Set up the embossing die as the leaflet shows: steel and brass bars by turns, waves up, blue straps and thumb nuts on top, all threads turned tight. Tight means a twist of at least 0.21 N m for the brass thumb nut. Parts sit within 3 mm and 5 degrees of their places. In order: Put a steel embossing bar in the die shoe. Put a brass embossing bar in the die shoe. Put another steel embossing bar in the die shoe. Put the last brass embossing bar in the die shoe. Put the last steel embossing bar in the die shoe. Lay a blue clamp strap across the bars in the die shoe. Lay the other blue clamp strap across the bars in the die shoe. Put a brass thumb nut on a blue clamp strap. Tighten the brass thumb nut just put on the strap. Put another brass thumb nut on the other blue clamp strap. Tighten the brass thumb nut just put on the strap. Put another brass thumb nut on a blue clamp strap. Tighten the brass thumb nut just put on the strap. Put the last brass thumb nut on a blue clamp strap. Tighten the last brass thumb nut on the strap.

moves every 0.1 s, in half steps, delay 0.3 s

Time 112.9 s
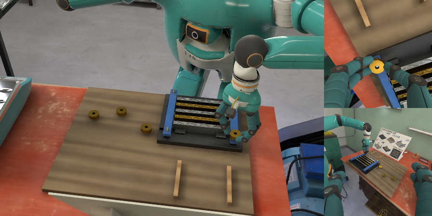C539 R469599534542532415417476450126t500425646i512574647m488574647e419650599 L551663435500600500421500561019t500518645i512483645m488482646e625607447

L504498503502610500500
L504498503502590500500e504502501
L504498501500572500500
L502498500500562500500
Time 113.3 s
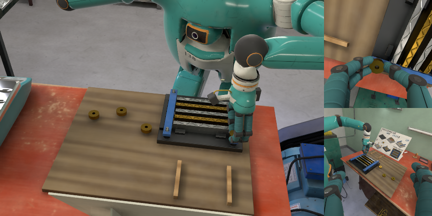C539 R469599534542532415417476450126t500425646i512574647m488574647e419650599 L552663435500600500494500600019t500518645i512483645m488482646e625608447

L498498502500556502500i500519492m500517492
L498498502500536502500
L496498501500514500500
L495498503
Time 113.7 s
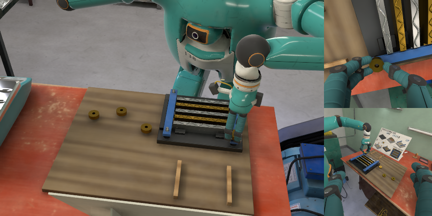C539 R469599534542532415417476450126t500425646i512574647m488574647e419650598 L553663435500600500546500589018t500517645i512480646m488484646e626609447

Li500520492m500514494
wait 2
L495498503500516502500
L495498503502528502500
L495498503502522500500
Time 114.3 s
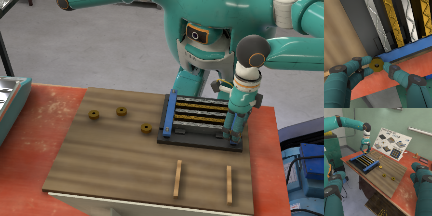C539 R469599534542532415417476450126t500425646i512574647m488574647e419650599 L553663435500600500555500584018t500517644i512480646m488485645e626609447

L495498503500510500500
hold
hold
L500500500500500500500
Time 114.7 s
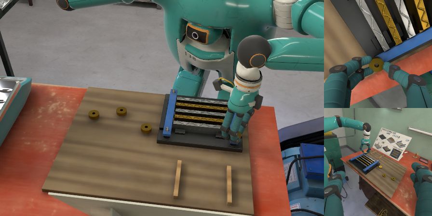C539 R469599534542532415417476450126t500425646i512574647m488574647e419650599 L553663435500600500565500576018t500517644i512480646m488485645e626610447

hold
hold
hold
Lt500486495i500513496m500508497
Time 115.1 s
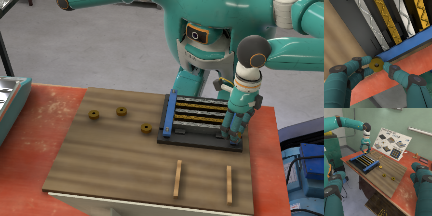C539 R469599534542532415417476450126t500425646i512574647m488574647e419650599 L553663435500600500565500576018t500517644i512480646m488485645e626610447

Lt500498499i500502499m500501499
Lt500501500i500499500m500499500
Lt500502500i500498500m500497500
Lm500498500
hold
L498494502
L495482503500502500500
L493472503500500500500t500506500i500495500m500494500
L493470503500492500500t500508500i500496500m500492500
